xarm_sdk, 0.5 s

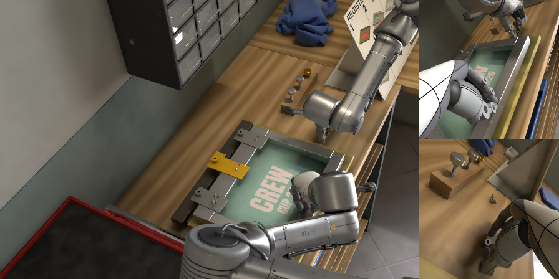R 502 -390 806, 0 0 -100, -3 -100 0, 13, tips 16 31 122, 18 72 124, 7 47 80, -11 43 72. L 436 -84 878, 1 -1 -100, -74 67 -1, 0, tips 18 -46 132, 24 -57 134, 6 -58 134, -11 -61 131. Base. Camera 222 631 1926, 38 -57 -73, -88 -45 -11
right.set_servo_cartesian([502.4, -390.4, 806.2, -179.9, 0.0, -1.5])
right.set_gripper_position(103)
right.move_thumb(16.4, 30.5, 121.8)
right.move_index(18.1, 71.7, 123.6)
right.move_middle(7.1, 46.8, 80.3)
right.move_ring(-10.7, 43.4, 71.8)
left.set_servo_cartesian([435.6, -84.4, 877.6, -179.5, -0.1, -131.9])
left.set_gripper_position(0)
left.move_thumb(17.9, -45.8, 132.3)
left.move_index(24.2, -56.8, 133.8)
left.move_middle(6.5, -58.1, 133.8)
left.move_ring(-11.3, -61.5, 131.3)
base.move(0.0, 0.0, 0.0)

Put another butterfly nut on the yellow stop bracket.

right.set_servo_cartesian([503.0, -390.7, 802.9, -179.9, -0.1, -1.5])
right.set_gripper_position(68)
right.move_thumb(16.9, 33.8, 121.8)
right.move_index(18.1, 67.3, 123.6)
right.move_middle(7.1, 46.9, 80.5)
right.move_ring(-10.7, 43.4, 72.0)
left.set_servo_cartesian([435.6, -82.7, 866.9, -179.9, 0.0, -131.7])
left.move_thumb(17.9, -51.8, 130.7)
left.move_index(23.9, -54.6, 133.1)
left.move_middle(6.5, -58.5, 133.9)
left.move_ring(-11.3, -62.2, 131.3)
